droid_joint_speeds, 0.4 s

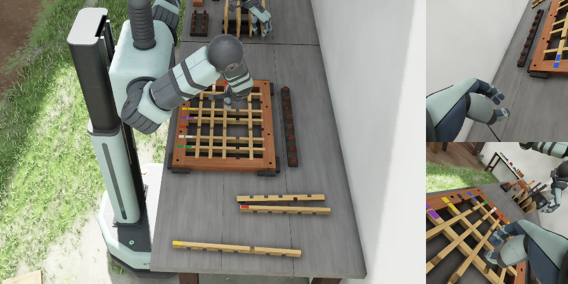R joints 136 0 32 125 -15 -6 -64, 310 54 85, -10 0 -99, -3 100 0, 17, tips 13 24 104, 20 54 105, 6 54 105, -8 34 56. L joints 149 92 51 111 72 -8 -91, 427 401 152, 1 0 -100, -91 42 0, 17, tips 12 -25 105, 20 -54 106, 5 -54 105, -8 -34 55. Torso joints 636. Base. Camera 292 -1046 1160, -2 65 -76, 100 4 1

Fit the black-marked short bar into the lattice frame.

[0.06, 0.51, -0.62, -0.04, -0.11, -0.46, -0.68, 0.78, 0.000, 0.000, 0.000, 0.000, 0.000, 0.000, 0.000, 0.000, 0.000, 0.000, 0.000, 0.000, 0.00, 0.00, 0.00, 0.00, 0.00, 0.00, -0.01, 0.79, 0.000, 0.000, 0.000, 0.000, 0.000, 0.000, 0.000, 0.000, 0.000, 0.000, 0.000, 0.000, 0.000, 0.000, 0.000, 0.000]
